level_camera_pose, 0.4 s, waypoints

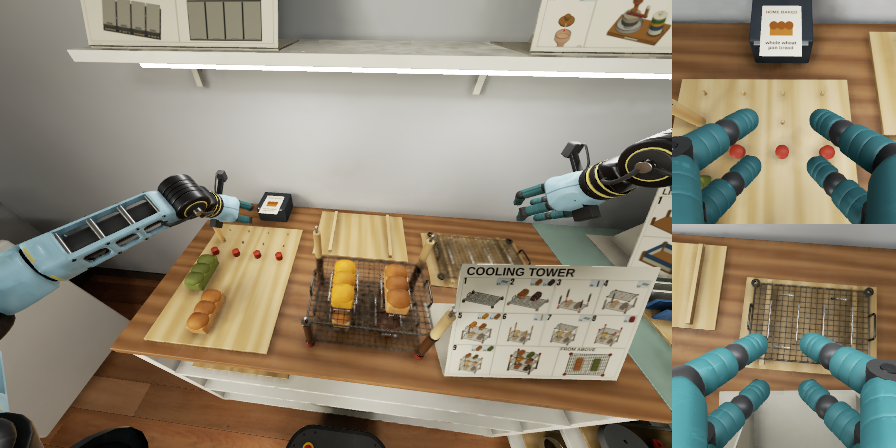R 433 324 383, 2 85 53, 100 0 -3, 20, tips 18 -18 131, 19 18 131, -19 18 131, -19 -18 131. L -281 435 491, 5 77 64, 99 1 -10, 33, tips 19 24 131, 19 -24 131, -19 -24 131, -19 25 131. Base. Head 6 44. Camera 1514, 0 70 72, 100 0 0
R608581346502585553600500497020t500500500i500500500m500500500r500500500 L430609373505577564599501490033t500500500i500500500m500500500r500500500 B500500500 E500500

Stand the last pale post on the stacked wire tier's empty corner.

R608581346502585553600499497020 L392627389506577564599501490033t500501500
